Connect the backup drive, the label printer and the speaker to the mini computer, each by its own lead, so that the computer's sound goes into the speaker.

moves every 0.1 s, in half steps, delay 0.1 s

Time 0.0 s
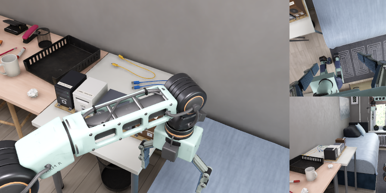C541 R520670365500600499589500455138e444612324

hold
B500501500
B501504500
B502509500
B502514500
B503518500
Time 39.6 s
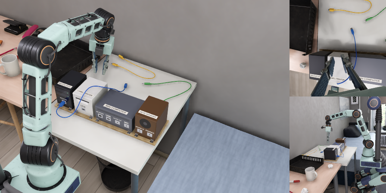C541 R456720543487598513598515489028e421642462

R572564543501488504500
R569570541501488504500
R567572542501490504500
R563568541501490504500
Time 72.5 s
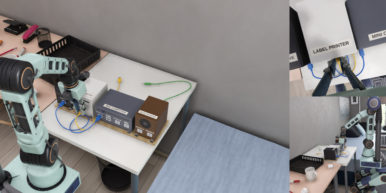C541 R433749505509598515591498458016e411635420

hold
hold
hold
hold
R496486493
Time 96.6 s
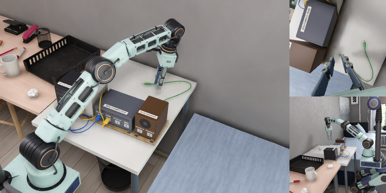C541 R522732533484599495473501596028e465679482

R527580521501450497500
R517566514502462499500e514528506
R511550509502474499500e515508487
R506534505501482497500e513496481
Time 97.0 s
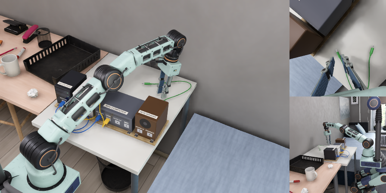C541 R526747536486599491446500584028e470687484

R501522504501490497500e506490486
R497510503
R498504501
R500502500500500500500
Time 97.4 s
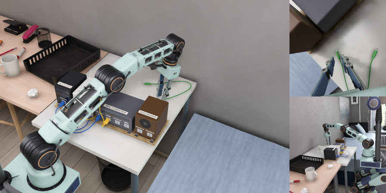C541 R526750536487599491442500582028e471686482

R500500500
hold
hold
hold
R501510502500494500493
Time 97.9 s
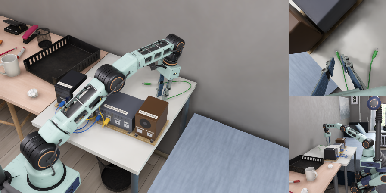C541 R526750536487599491442500582028e471685482

R501520504500490500500
R501526504501490502500
R501526502499490503500
R500522500
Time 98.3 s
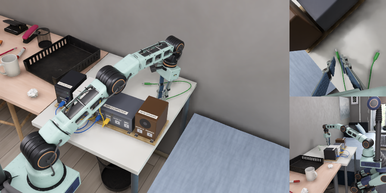C541 R526754537487599490437500578021e474688481

R498516501500498500500
R498506501
R500502500
hold
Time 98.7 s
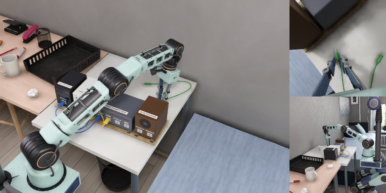C541 R526757537487599489436500577021e474688480

R500500500
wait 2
R500502500e506500492
R497504499
R497506497
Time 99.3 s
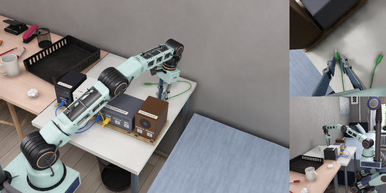C541 R526757537487599489436500577021e475687479

R495506497
R497506499
R497506499
R497506497
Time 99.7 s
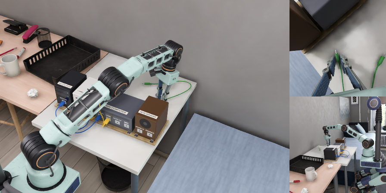C541 R525759536487599489436500577021e474686479

R495506497
R495510497
R501500502
hold
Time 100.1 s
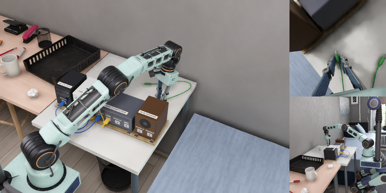C541 R525759536488599490436500577021e474685478

hold
hold
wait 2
R500500500500500500479
hold
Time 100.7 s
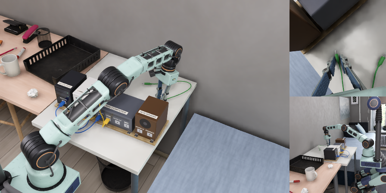C541 R525759536487599489436500577021e474686478

hold
hold
hold
hold
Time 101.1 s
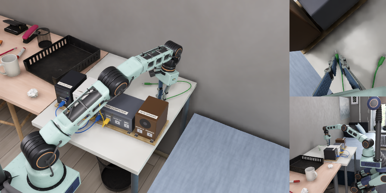C541 R525759536487599489436500577011e474686478

hold
hold
hold
Re510504491
Re517506482
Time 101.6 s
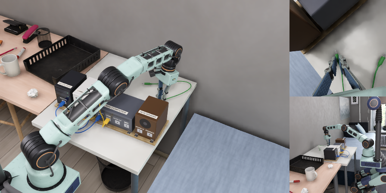C541 R525759536487599489436500577010e475686478

Re519510481
Re520512483
Re518514484
Re518514484
